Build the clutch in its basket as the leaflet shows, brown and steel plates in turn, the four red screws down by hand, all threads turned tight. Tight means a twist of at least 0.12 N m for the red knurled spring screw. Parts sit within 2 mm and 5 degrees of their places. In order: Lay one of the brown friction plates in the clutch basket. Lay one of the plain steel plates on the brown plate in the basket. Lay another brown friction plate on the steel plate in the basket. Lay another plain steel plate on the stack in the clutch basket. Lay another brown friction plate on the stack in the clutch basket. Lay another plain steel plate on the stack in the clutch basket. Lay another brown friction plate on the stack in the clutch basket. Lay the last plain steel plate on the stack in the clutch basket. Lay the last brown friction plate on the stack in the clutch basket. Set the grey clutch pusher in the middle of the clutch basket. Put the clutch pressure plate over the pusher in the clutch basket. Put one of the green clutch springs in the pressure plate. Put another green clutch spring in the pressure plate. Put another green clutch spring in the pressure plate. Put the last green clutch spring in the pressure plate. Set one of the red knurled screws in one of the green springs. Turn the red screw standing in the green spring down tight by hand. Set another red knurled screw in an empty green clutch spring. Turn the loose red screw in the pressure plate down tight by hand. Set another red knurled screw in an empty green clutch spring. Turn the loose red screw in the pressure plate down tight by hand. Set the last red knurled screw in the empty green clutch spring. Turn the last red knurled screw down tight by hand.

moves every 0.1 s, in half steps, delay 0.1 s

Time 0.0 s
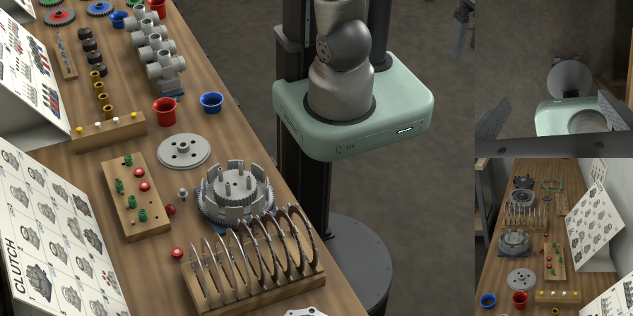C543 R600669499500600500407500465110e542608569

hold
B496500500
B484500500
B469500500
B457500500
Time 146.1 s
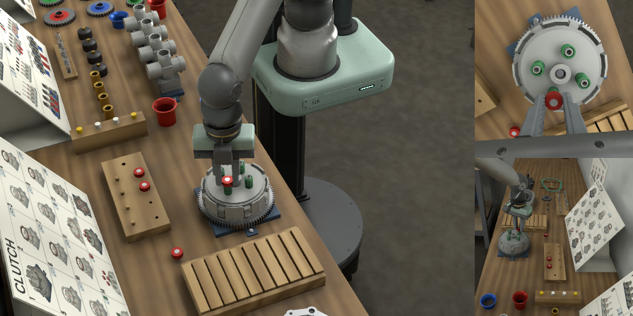C543 R485732485500600500593500463021e530623545

R500500500501530501500
hold
hold
R500500500500502500510
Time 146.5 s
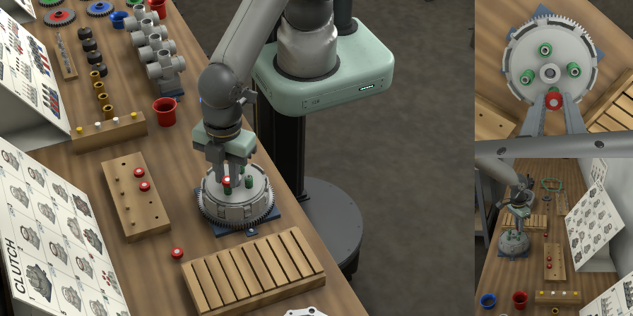C543 R484732485500600500588500452021e531623545

hold
R500500500500498500504
R499486499500462500500
R495468494500418500500
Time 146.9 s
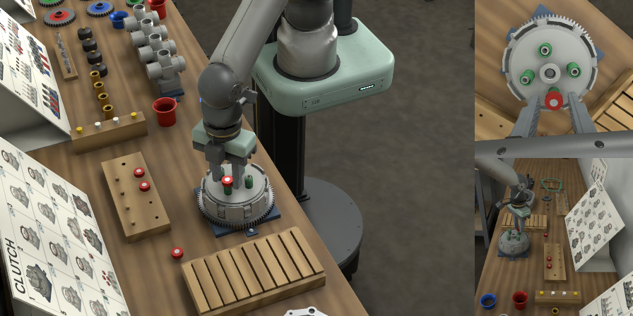C543 R485732485500600500590500456035e530623546

R477470477500396500500
R457486455500392500500
R447498443500392500500
R445500442500390500500
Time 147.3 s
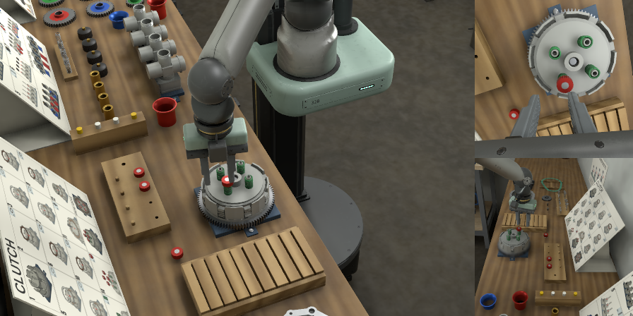C543 R478727478500600500595500533035e521625543

R447504443500390500500
R447512443500390500500
R451528447499390499500
R456544453499392499500
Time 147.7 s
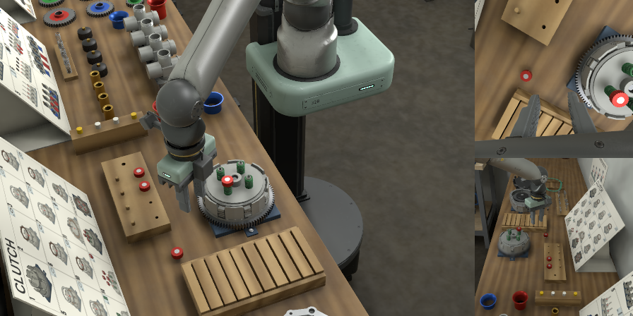C543 R466729465500600500538500593035e508635535

R468558467500392500500
R480568478500390500500
R489560488497390500500
R496544496497394500500e461518505
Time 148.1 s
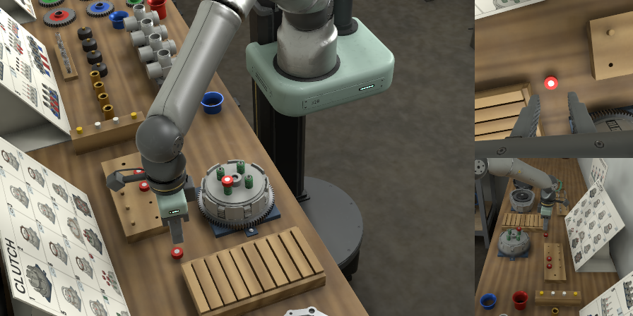C543 R459744459500600500446500584035e498645530

R500522500500428500500e474510507
R500508500
R500500500500496500500
hold
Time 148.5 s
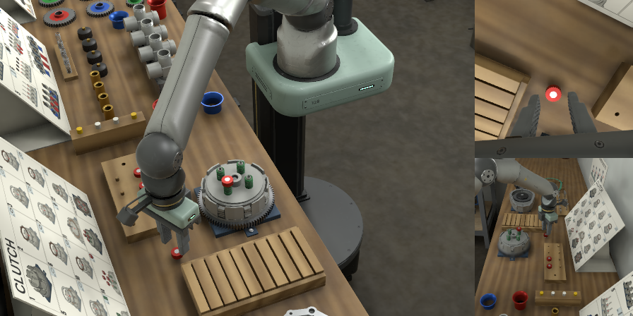C543 R459746459500600500422500563035e494646531

R500500500
R500510500
R501522499
R501528499
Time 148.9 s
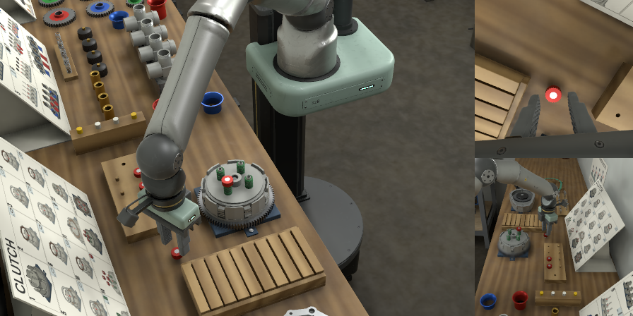C543 R459749459500600500422500563035e494647530

R500526500499500501500
R499516501
R500506500500500500465
hold
